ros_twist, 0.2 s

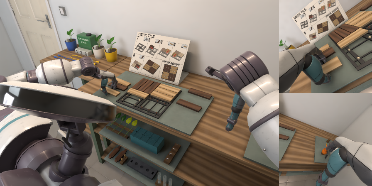R 644 -265 276, 0 0 -100, 97 -26 0, 119, tips 21 -14 152, 30 130 154, 6 130 155. L 662 537 32, 1 0 -100, -99 -15 -1, 50, tips 21 -23 153, 29 -93 154, 6 -93 154. Base. Camera 56 -382 753, 56 59 -57, 70 -72 -6

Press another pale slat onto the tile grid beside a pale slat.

right_twist: {linear: {x: 0.000, y: 0.000, z: 0.000}, angular: {x: 0.00, y: 0.00, z: 0.00}}
right_gripper: {position: 0.119}
right_thumb: {thumb_x: 0.000, thumb_y: 0.000, thumb_z: 0.000}
right_index: {index_x: 0.000, index_y: 0.000, index_z: 0.000}
right_middle: {middle_x: 0.000, middle_y: 0.000, middle_z: 0.000}
left_twist: {linear: {x: 0.000, y: 0.000, z: 0.000}, angular: {x: 0.00, y: 0.00, z: 0.00}}
left_gripper: {position: 0.039}
left_thumb: {thumb_x: -0.001, thumb_y: -0.034, thumb_z: -0.001}
left_index: {index_x: 0.003, index_y: 0.032, index_z: 0.000}
left_middle: {middle_x: 0.001, middle_y: 0.033, middle_z: 0.001}
cmd_vel: {linear: {x: 0.000, y: 0.000}, angular: {z: 0.00}}
